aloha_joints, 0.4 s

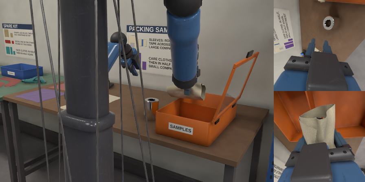R joints -19 32 80 -3 -105 109, 609 -44 182, 12 0 -99, -99 0 -12, 82. L joints -7 -10 146 -5 -94 -85, 448 189 283, 67 1 -74, -74 0 -67, 30. Torso joints 766. Base. Camera -707 -576 560, 80 53 -27, 55 -83 0
[-0.121, -0.180, 2.552, -0.086, -1.641, -1.488, 0.32, -0.335, 0.554, 1.397, -0.047, -1.835, 1.894, 0.87, 0.766, 0.000, 0.000, 0.000]

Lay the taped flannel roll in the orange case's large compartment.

[-0.124, -0.185, 2.557, -0.088, -1.639, -1.487, 0.32, -0.335, 0.550, 1.415, -0.046, -1.846, 1.894, 0.77, 0.766, 0.000, 0.000, 0.001]
